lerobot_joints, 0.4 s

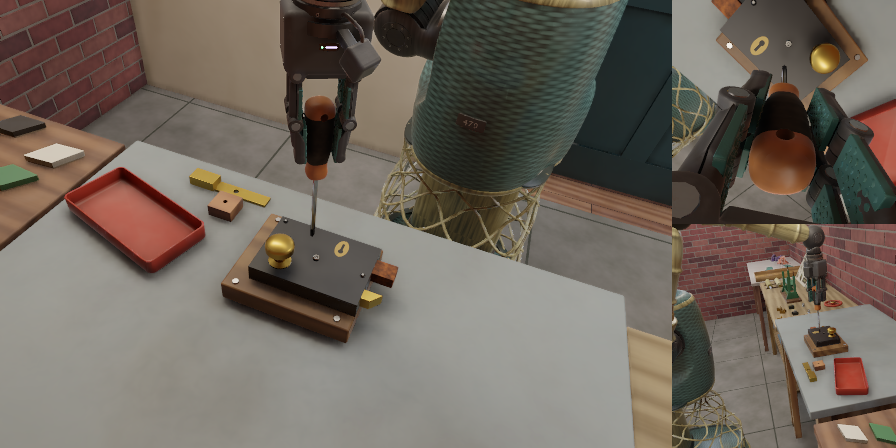R joints 161 0 16 93 -6 -69 159, 713 -75 229, 0 0 -100, 63 -78 0, 30. Torso joints 435. Camera 1107 143 540, -65 -30 -70, -49 87 8
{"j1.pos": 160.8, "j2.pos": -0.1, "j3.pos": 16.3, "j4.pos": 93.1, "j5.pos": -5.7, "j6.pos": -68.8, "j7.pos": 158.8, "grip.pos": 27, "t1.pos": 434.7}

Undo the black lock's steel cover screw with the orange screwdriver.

{"j1.pos": 159.4, "j2.pos": -4.6, "j3.pos": 14.0, "j4.pos": 89.3, "j5.pos": -1.0, "j6.pos": -69.4, "j7.pos": 165.3, "grip.pos": 1, "t1.pos": 434.7}
